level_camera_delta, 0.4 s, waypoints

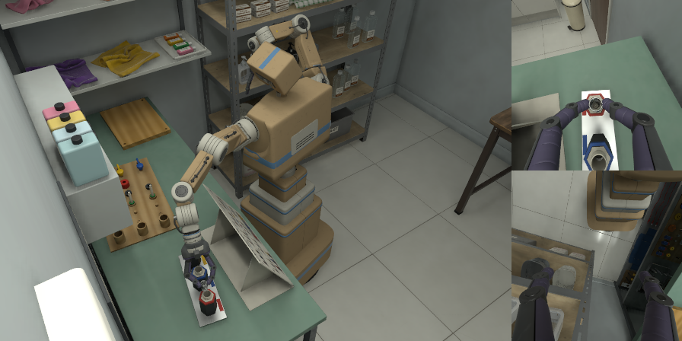R 1 1162 1891, 0 100 0, -68 0 -73, 126, tips 0 -74 146, 0 74 147. L -182 1231 785, 19 82 -54, -94 1 -33, 16, tips 0 15 146, 0 -17 146. Base. Camera 1400, 0 68 73, 100 1 0

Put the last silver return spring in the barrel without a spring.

R500500500500500500500i500500500 L505508495498498499485t500488495i500516494 B500500500
